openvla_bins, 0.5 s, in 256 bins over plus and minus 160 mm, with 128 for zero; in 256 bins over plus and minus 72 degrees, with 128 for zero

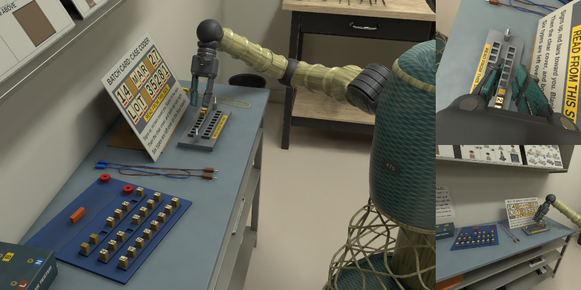R -59 -146 1823, -14 99 1, -97 -14 21, 26. Base. Camera 939, 1 -85 -52

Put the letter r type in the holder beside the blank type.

113 174 53 128 131 130 60 128 128 128
